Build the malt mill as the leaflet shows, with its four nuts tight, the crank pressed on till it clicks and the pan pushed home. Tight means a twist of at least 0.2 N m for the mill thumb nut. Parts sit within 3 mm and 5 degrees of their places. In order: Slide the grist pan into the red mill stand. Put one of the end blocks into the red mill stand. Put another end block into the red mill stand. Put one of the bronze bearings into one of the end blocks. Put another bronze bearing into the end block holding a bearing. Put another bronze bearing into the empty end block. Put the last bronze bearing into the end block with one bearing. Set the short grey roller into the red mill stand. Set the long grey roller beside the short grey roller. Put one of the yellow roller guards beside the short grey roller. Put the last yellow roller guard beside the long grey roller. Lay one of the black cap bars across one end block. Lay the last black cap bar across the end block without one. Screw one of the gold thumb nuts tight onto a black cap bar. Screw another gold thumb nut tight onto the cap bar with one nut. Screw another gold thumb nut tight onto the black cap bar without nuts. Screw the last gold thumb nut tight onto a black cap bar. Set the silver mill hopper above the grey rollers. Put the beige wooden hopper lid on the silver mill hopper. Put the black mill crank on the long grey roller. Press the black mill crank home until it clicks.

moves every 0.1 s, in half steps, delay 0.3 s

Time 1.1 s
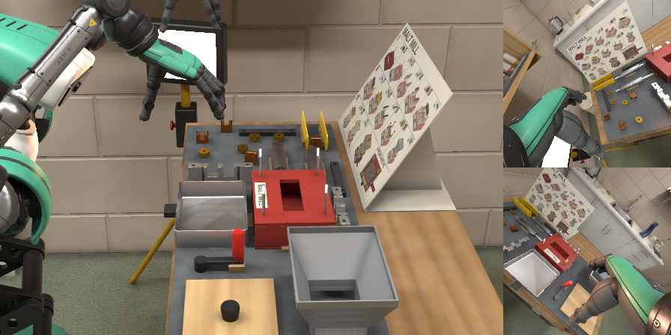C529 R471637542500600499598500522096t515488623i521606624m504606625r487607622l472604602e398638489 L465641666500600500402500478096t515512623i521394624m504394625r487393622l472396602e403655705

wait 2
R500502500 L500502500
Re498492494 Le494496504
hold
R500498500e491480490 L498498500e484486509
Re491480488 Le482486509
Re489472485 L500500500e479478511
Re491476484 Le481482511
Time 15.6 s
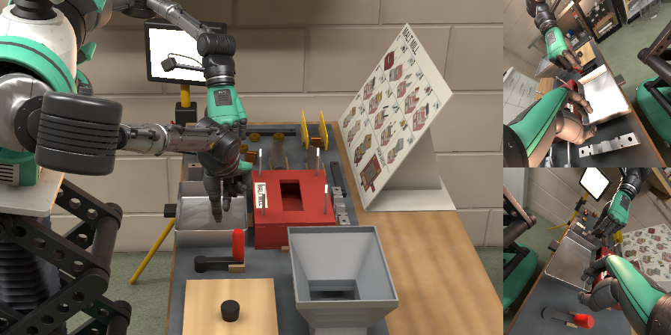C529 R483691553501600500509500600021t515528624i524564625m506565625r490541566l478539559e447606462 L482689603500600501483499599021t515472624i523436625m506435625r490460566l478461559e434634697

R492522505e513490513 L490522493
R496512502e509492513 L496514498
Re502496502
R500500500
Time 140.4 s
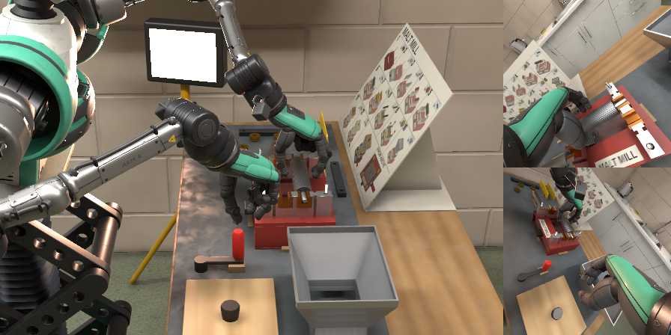C529 R497666512500600500580500560018t515531624i523563625m506564625r490540566l479539560e411631448 L523682580500600502400500494044t515483624i523424626m507423626r490460566l479461559e471609654

L481492599498502500500e444498586
L479518605
L479532603500502500500
L479546599500504502500
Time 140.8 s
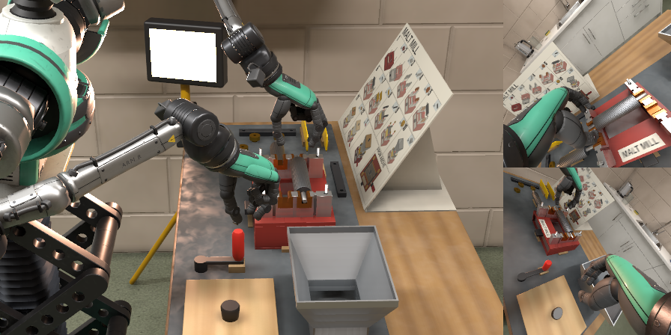C529 R497666512500600500580500560018t515531624i523563625m506564625r490540566l479539560e411631448 L521673593500600502400500495044t515483624i523424626m507423626r490460566l479461559e464603666

L481552595e440532562
L482556593498502500500e438532554
L482558589e436532550
L483558577e445538540
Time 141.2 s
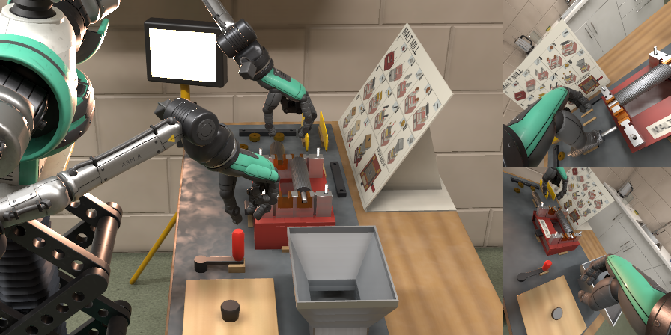C529 R497666512500600500580500560018t515531624i523563625m506564625r490540566l479539560e411631448 L518680614500600501400500497044t515483624i523424626m507423626r490460566l479461559e452608683

L488554559500502500500e456542531
L492544534
L499526514
hold
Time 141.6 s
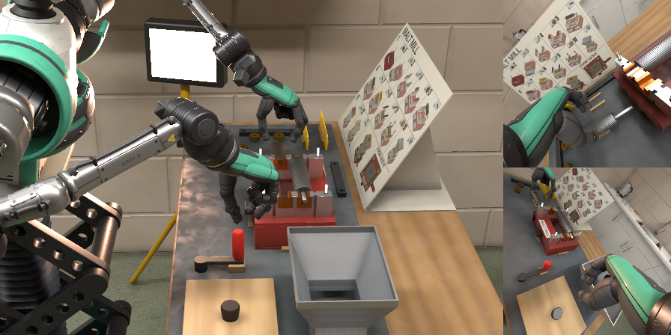C529 R497666513500600500580500560018t515531624i523563625m506564625r490540566l479539560e411631448 L515692631500600500400500498044t515483624i523424626m507423626r490460566l479461559e440615694

L500502500
hold
hold
hold
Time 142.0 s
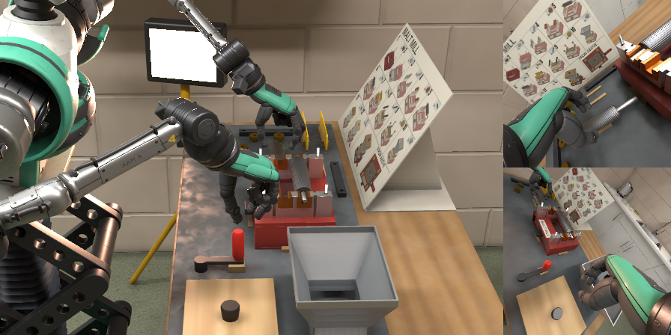C529 R497666512500600500580500560018t515531624i523563625m506564625r490540566l479539560e412632448 L515697635500600500400500499044t515483624i523424626m507423626r490460566l479461559e438619696

hold
L500500500
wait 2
L500506500500498500500
L500514500
L500526502500498500500
L500534502500496500500
L498538500
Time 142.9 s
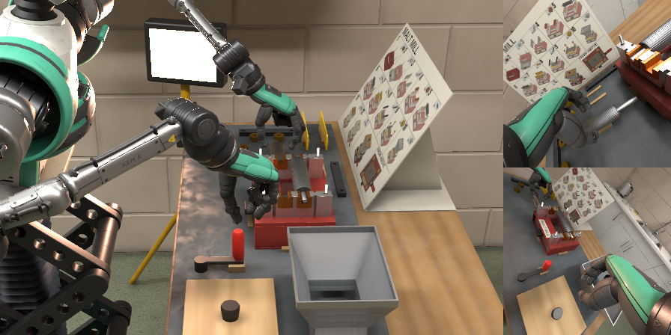C529 R497666513500600500580500560018t515531624i523563625m506564625r490540566l479539560e412632448 L515698635500600500400500498044t515483624i523424626m507423626r490460566l479461559e438620696

L500532500
L500522500
L500512500
hold
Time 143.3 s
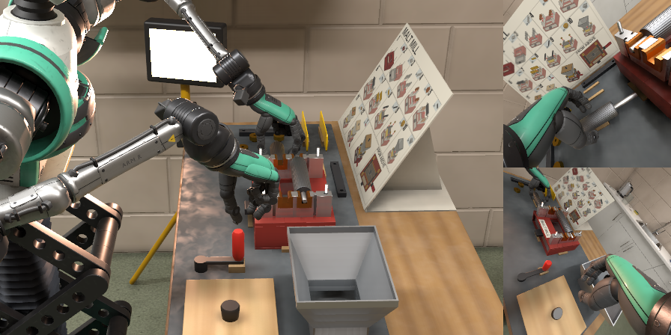C529 R497666513500600500580500560018t515531624i523563625m506564625r490540566l479539560e412632448 L515704635500600500400500496044t515483624i523424626m507423626r490460566l479461559e440622695

hold
Lt500497500i500503500m500503500
Lt500495500i500505500m500506500
Li500505500
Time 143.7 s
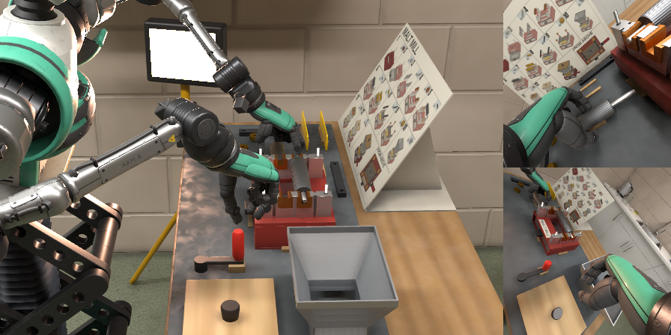C529 R497666513500600500580500560018t515531624i523563625m506564625r490540566l479539560e412632448 L515707635500600500400500496044t515483624i523424626m507423626r490460566l479461559e441623694

Lt500496500i500506500m500506500
Lt500496500i500506500m500506500
Lt500496500i500501500m500501500
Lt500496500
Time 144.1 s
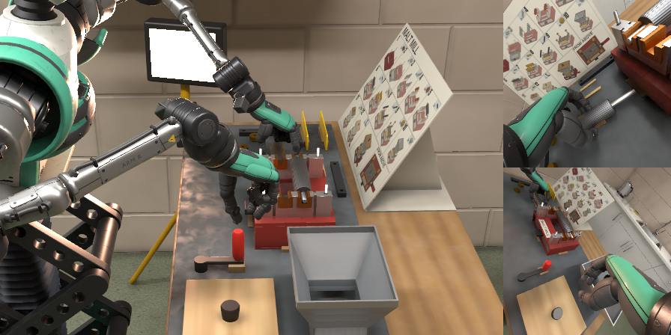C529 R497666512500600500580500560018t515531624i523563625m506564625r490540566l479539560e412632448 L515707635500600500400500496034t515479624i523429626m507429626r490460566l479461559e441623694

Lt500496499i500505499m500505498
Lt501485496i499512497m499511496r500500498l500499498
Lt502474492i498518495m499517494r500500497l501500497
Lt503471489i498518494m499517493l501499497
Lr500500497l501499498
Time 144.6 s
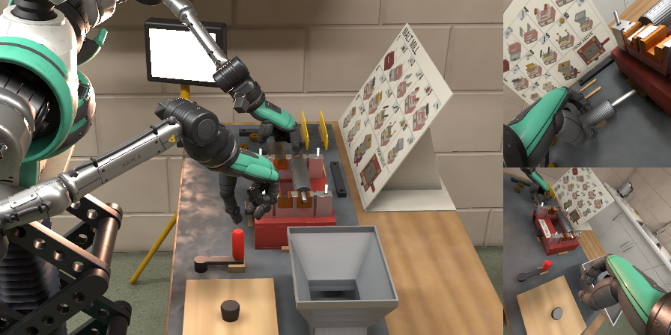C529 R497666513500600500580500560018t515531624i523563625m506564625r490540566l479539560e412632448 L515707635500600500400500496029t515475624i524431626m507431626r490460566l479461559e441623694

Lr500500497l500500498
Ll500500498
Lr500500497l500500498
hold
L498490500r500499497l500499498
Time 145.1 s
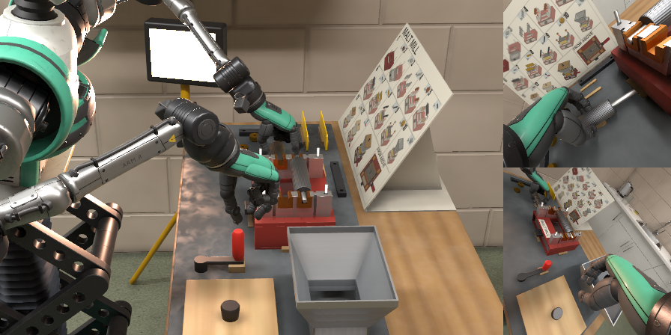C529 R497666513500600500580500560018t515531624i523563625m506564625r490540566l479539560e412632448 L515707635500600500400500496026t515474624i524433625m506432625r490459562l479460555e441623694

L498480500
L498456500
L500430498m499516494r500499498l500499499e481472509
L500402498
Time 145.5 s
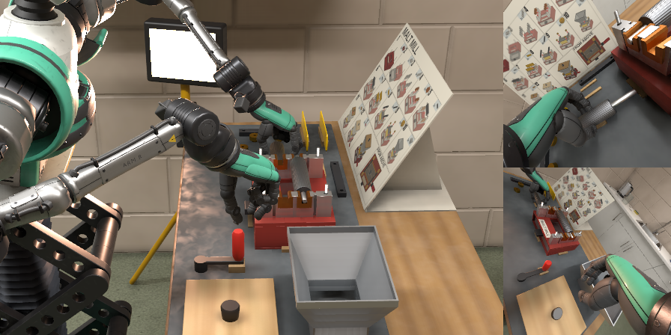C529 R497666513500600500580500560018t515531624i523563625m506564625r490540566l479539560e412632448 L515707635500600500400500496026t515474624i524433625m506432625r490459558l479460552e441623694

L500392498
L500388494t503471490r499499499
L501388488
L502388478500500496500e496468498
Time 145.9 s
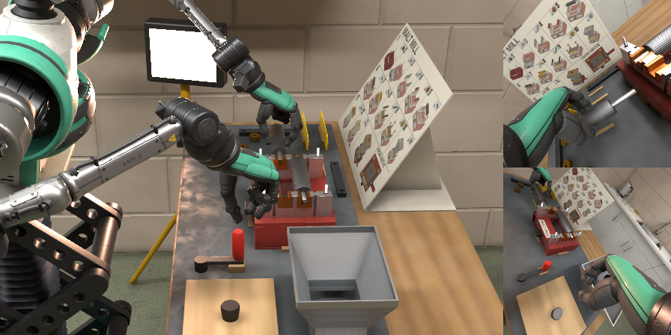C529 R497666513500600500580500560018t515531624i523563625m506564625r490540566l479539560e411631448 L515693635500600500400500496026t515474624i524433625m506433626r490458556l478459551e437619696

L500392466501500492500e503462492
L497406450501502482500e513462485
L496426436504500474500
L497448424504500466500
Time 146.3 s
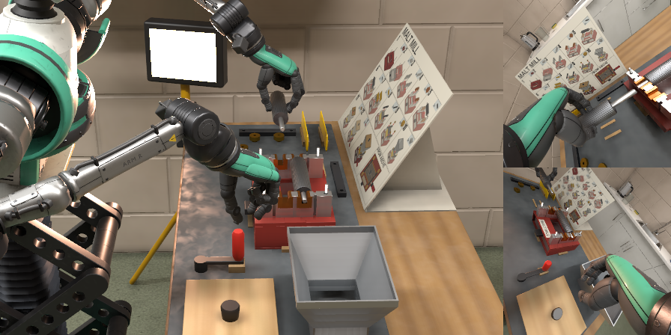C529 R497666513500600500580500560018t515531624i523563625m506564625r490540566l479539560e411631448 L515671632502600500400502496026t515475624i524433625m506433625r490457556l478458551e434614697

L498470418502500464500t503469489i498516495
L496494414502500464500
L494510409503500462500e578496443
Re500498500 L494528407503500462500e589504430
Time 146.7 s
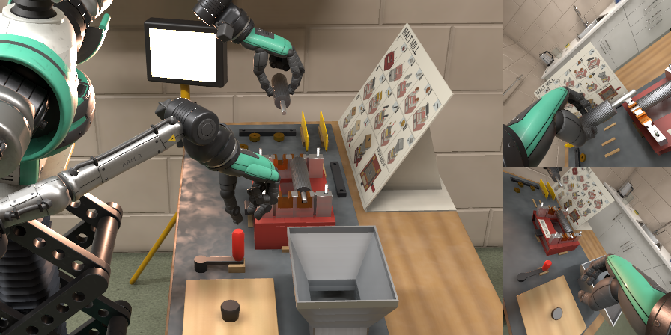C529 R497666513500600500580500560018t515531624i523563625m506564625r490540566l479539560e411631448 L515659619521598502402521496026t515475624i524434625m506434625r490457556l478458551e438607693

L496538408503502462500e592516416
L496546414503502462500e588534408
L495548420503500462500e581548401
L495550427500500464500e567554398
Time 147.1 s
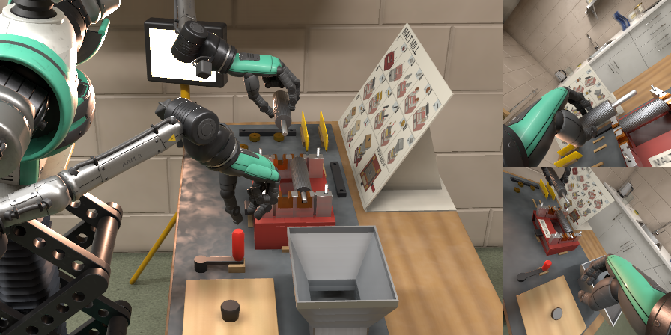C529 R497666513500600500580500560018t515531624i523563625m506564625r490540566l479539560e411631448 L514662600546589503411546496026t515476624i524435625m506434625r490457556l478458551e453607682

L494550435502500466500e555550404
L495542452502502474500i497514496m500513495e535544424
L496534468501502484500e520536449
L499520486e508522474
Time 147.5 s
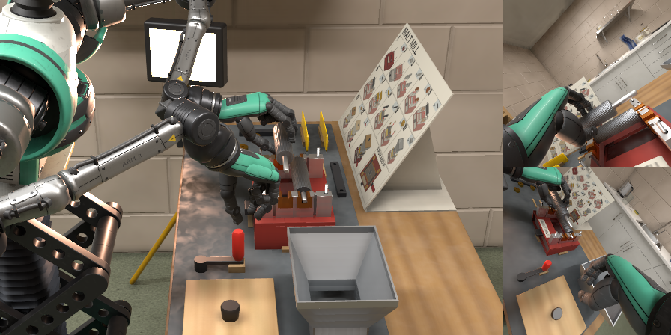C529 R497666512500600500580500560018t515531624i523563625m506564625r490540566l479539560e411630448 L514673584567574503426567497026t515476624i524435625m506435625r490457556l478458551e469616661

L496510498500500498500e503508490
hold
L498496500
hold
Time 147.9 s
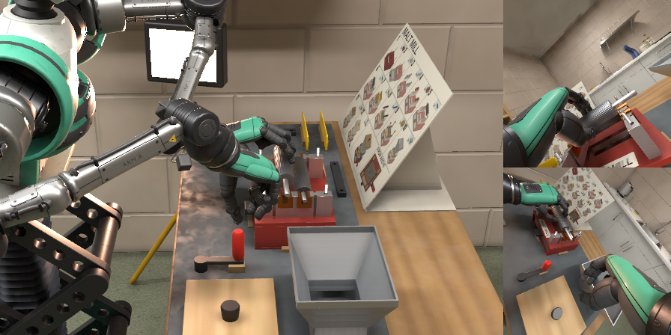C529 R497666512500600500580500560018t515531624i523563625m506564625r490540566l479539560e411631448 L514680578574567503433574497026t515476624i523435625m507435625r490457556l478458551e474623649

hold
hold
hold
hold
hold
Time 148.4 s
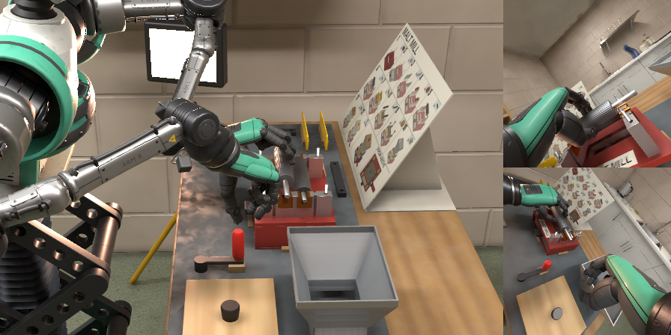C529 R497666512500600500580500560018t515531624i523563625m506564625r490540566l479539560e411631448 L514680578574567503433574498026t515476625i523435625m507435625r490457556l478458551e474624649

hold
L496494500
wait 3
L496498500
L496500500498500500500
L498502502
L498500502
L496500502
L496498498
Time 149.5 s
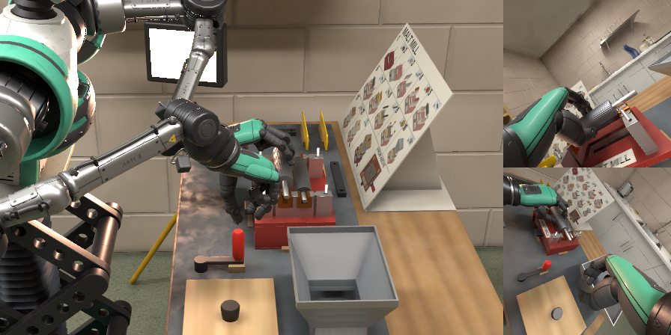C529 R497666512500600500580500560018t515531624i523563625m506564625r490540566l479539560e411631448 L514681578574567502433574497026t515476625i523435625m507435625r490457556l478458551e474624649

L498498498
L500498498
hold
L500498500
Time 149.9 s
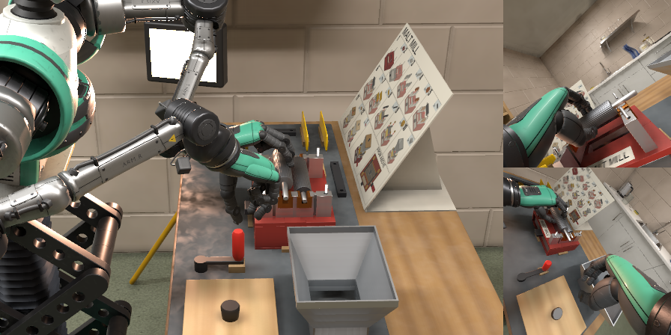C529 R497666513500600500580500560018t515531624i523563625m506564625r490540566l479539560e411631448 L514681578574567502433574497026t515476625i523435625m507435625r490457556l478458551e474625649

L498498502
L496498504
L494500502
L496502500
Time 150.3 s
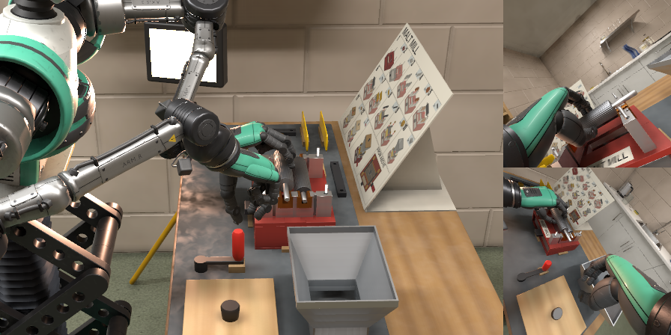C529 R497666512500600500580500560018t515531624i523563625m506564625r490540566l479539560e411631448 L514682578574567502433574497026t515476625i523435625m507435625r490457556l478458551e474625649

hold
hold
hold
hold
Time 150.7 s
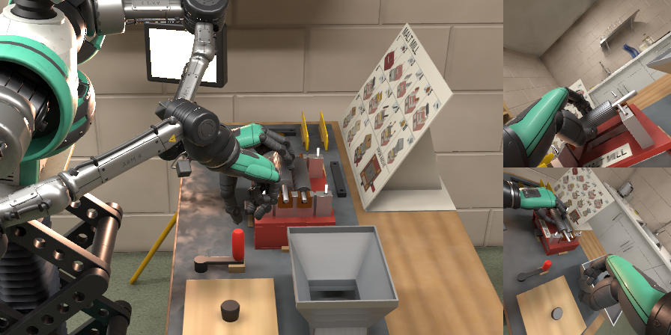C529 R497666512500600500580500560018t515531624i523563625m506564625r490540566l479539560e411631448 L514683579574567502433574497026t515476625i523435625m507435625r490457556l478458551e474626649

hold
L498500498t504467488i499513496m499512495
L498506498
L498512500
L496512500
L496510500
L498504500e500500494
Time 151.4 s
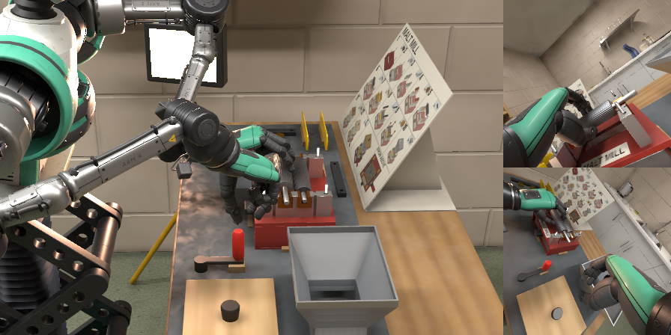C529 R497666512500600500580500560018t515531624i523563625m506564625r490540566l479539560e411631448 L514684578574567502433574497026t515476625i524435625m507435625r490457556l478458551e474627648

Le500496496
L498500500t502474492i499510497m499509497
Lt500491498i500503499m500503499
L498500502t500501500i500499500m500499500
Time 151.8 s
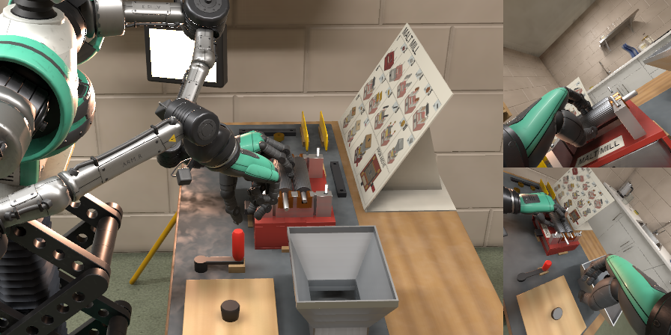C529 R497666513500600500580500560018t515531624i523563625m506564625r490540566l479539560e411631448 L514687578574567502433574497026t516476624i524435625m507435625r490457556l478458551e474629647

Lt500501500
Lt500502500i500499500m500499500
Lt500502500i500498500m500498500
Lt500504500i500494500m500494500r500501501l500501501
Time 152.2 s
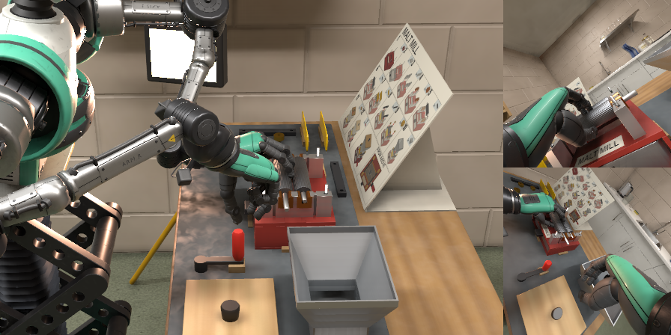C529 R497666512500600500580500560018t515531624i523563625m506564625r490540566l479539560e411631448 L514687578574567502433574497030t515478625i524433626m507433626r490457556l478458551e474629647

L500500500t500507500i500490500m500490500r501503503
Lt500504500r500502506l501502505
Ll501501504
Lr500500503l501502504
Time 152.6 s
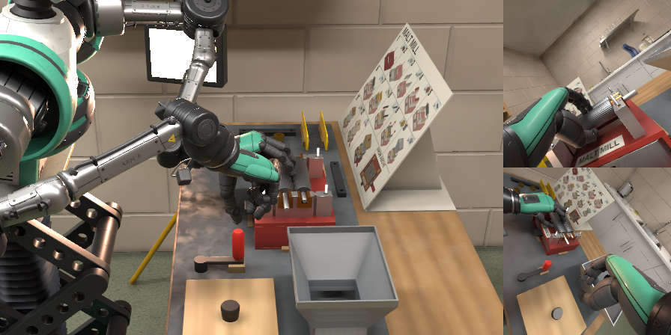C529 R497666512500600500580500560018t515531624i523563625m506564625r490540566l479539560e411631448 L514687578574567502433574497037t515481625i524429626m507429626r490458556l478459551e474628647

Lt500499500r500500502l501501503
Lr500500502
Lr500500502
Lr500500502l500500501
Lr500500502l500500501
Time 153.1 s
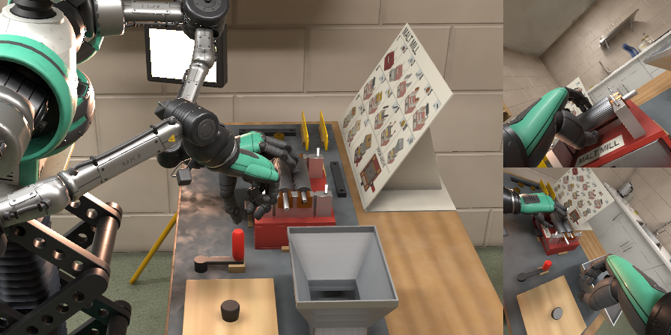C529 R497666512500600500580500560018t515531624i523563625m506564625r490540566l479539560e411631448 L514687578574567502433574497047t515484625i524422626m507422626r490460563l479462557e474629647

hold
L498498500t500497500i500504500m499504500r500500501l500499501
L496492500t500491500i500509500m499509500
L492480499t500498500i500503500m500503500
L486460499t500490498i499505499m500505498r500500499l500500499
L478440500500500502500t501480495i499509498m500509497r500500497l500500497e497464514
